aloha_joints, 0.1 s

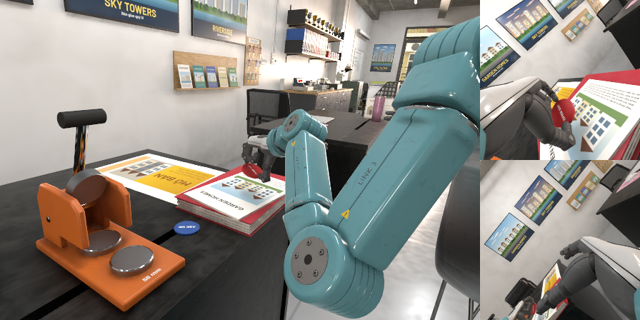R joints 26 28 -14 110 -83 42 -139, 514 -82 239, -13 99 8, 99 13 -4, 96, tips 15 -12 123, 21 106 124, 4 106 125. L joints -1 31 11 136 4 -73 35, 471 394 102, 36 15 -92, -85 -35 -39, 33, tips 16 -14 109, 16 -79 110, 6 -45 64. Torso joints 222. Camera -194 588 347, 93 -22 -30, -22 -98 4
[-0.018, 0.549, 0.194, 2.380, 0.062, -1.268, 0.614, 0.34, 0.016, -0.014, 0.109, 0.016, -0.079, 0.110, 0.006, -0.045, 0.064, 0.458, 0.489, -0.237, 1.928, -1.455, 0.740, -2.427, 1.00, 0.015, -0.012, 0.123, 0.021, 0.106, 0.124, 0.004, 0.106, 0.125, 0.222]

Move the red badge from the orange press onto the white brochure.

[0.005, 0.562, 0.194, 2.358, 0.098, -1.292, 0.609, 0.18, 0.017, -0.025, 0.107, 0.017, -0.068, 0.107, 0.006, -0.045, 0.064, 0.459, 0.488, -0.237, 1.927, -1.456, 0.740, -2.427, 1.00, 0.015, -0.012, 0.123, 0.021, 0.106, 0.124, 0.004, 0.106, 0.125, 0.222]
